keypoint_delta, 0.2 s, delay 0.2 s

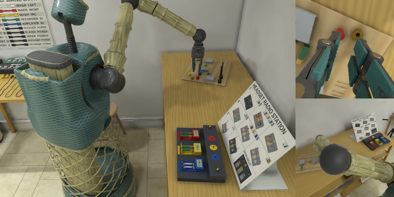R 299 813 1513, 0 100 -2, -96 0 28, 24. Base. Camera 901, -3 57 82, 100 5 0

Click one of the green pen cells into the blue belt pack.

R525501607498501535504501470 B500500500
